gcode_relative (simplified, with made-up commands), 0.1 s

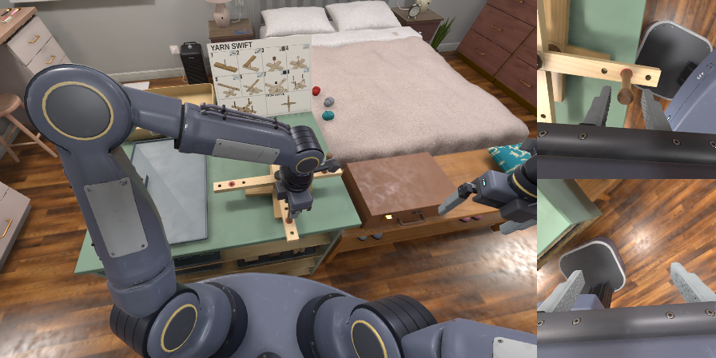R 287 -420 253, 0 0 -100, -30 -95 0, 110. L 330 -32 163, 0 0 -100, -95 -31 0, 38. Base. Camera 44 4 693, 57 5 -82, 8 -100 0

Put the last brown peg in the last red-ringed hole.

T2 G91 G1 X3.8 Y17.5 Z7.4
